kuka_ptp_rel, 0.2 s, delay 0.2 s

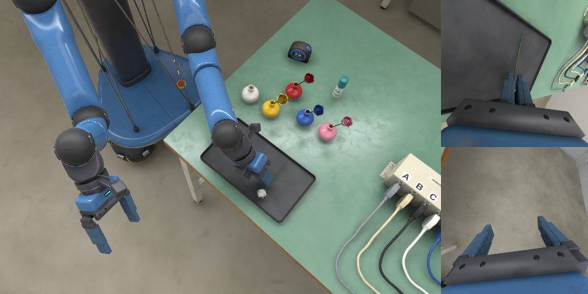R joints 15 53 98 0 -106 133, 714 -388 228, 68 -18 -71, 32 -79 52, 94. L joints -24 62 43 -25 -81 -47, 794 1 39, 52 23 -82, 78 27 57, 9. Torso joints 453. Camera 966 -283 1099, -29 21 -93, 62 79 -1

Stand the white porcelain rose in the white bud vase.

L: PTP_REL {A1 0.20, A2 0.64, A3 -2.11, A4 -0.07, A5 1.41, A6 0.46}
L: GRIP(9.5)
